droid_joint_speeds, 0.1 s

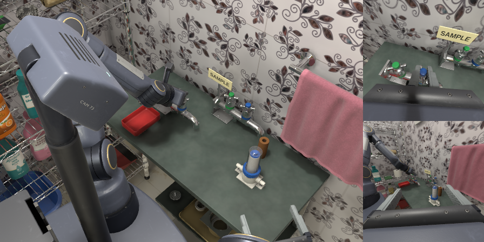R joints 49 4 -2 133 60 88 26, 310 -209 293, 45 89 -7, 89 -44 5, 110. L joints 53 24 40 130 38 -39 122, 481 362 148, 72 28 -63, 36 -93 0, 17. Torso joints 499. Base. Camera -113 -440 1123, 39 53 -75, 80 -60 0

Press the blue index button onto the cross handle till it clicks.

[0.00, 0.00, 0.00, 0.00, 0.00, 0.00, 0.00, 0.00, 0.00, 0.00, 0.00, 0.00, 0.00, 0.00, 0.00, 1.00, 0.000, 0.000, 0.000, 0.00]
